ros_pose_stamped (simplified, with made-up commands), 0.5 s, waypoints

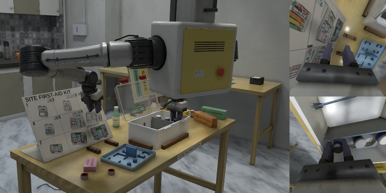R 296 -186 100, 0 0 -100, 95 32 0, 26. L 422 230 180, 18 -30 -94, -87 -50 0, 32. Base. Camera -896 827 588, 81 -54 -23, -55 -83 3
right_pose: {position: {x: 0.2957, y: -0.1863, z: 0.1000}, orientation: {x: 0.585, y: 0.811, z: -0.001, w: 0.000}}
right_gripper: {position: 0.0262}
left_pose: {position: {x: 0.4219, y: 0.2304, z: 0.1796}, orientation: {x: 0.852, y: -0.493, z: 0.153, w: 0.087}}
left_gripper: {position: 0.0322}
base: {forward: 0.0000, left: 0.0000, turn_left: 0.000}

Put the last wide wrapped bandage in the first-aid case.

right_pose: {position: {x: 0.2955, y: -0.1862, z: 0.0905}, orientation: {x: 0.585, y: 0.811, z: -0.001, w: 0.000}}
right_gripper: {position: 0.0362}
base: {forward: 0.0001, left: 0.0000, turn_left: 0.000}
